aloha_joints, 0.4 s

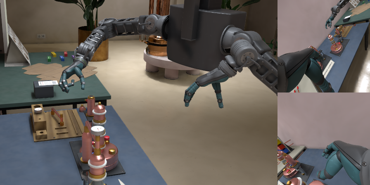R joints 15 80 -30 121 55 -26 87, 531 -272 322, 24 73 -64, 94 -35 -4, 53, tips 15 13 124, 23 81 126, 7 81 125, -10 40 66. L joints 4 57 16 131 89 -91 -18, 390 300 397, 0 -1 -100, -58 82 0, 96, tips 15 12 123, 21 -106 124, 4 -106 125, -13 -107 122. Torso joints 412. Base. Camera 1390 920 851, -68 -64 -35, -70 71 5
[0.072, 1.001, 0.284, 2.286, 1.547, -1.580, -0.310, 1.00, 0.015, 0.012, 0.123, 0.021, -0.106, 0.124, 0.004, -0.106, 0.125, -0.013, -0.107, 0.122, 0.259, 1.400, -0.528, 2.110, 0.965, -0.454, 1.521, 0.55, 0.015, 0.013, 0.124, 0.023, 0.081, 0.126, 0.007, 0.081, 0.125, -0.010, 0.040, 0.066, 0.412, 0.000, 0.000, 0.000]

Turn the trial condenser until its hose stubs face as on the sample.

[0.073, 1.002, 0.284, 2.286, 1.547, -1.580, -0.310, 1.00, 0.015, 0.012, 0.123, 0.021, -0.106, 0.124, 0.004, -0.106, 0.125, -0.013, -0.107, 0.122, 0.454, 1.331, -0.603, 1.961, 1.616, -0.673, 0.604, 0.55, 0.015, 0.013, 0.124, 0.023, 0.082, 0.126, 0.007, 0.081, 0.125, -0.010, 0.040, 0.067, 0.412, 0.000, 0.000, 0.000]
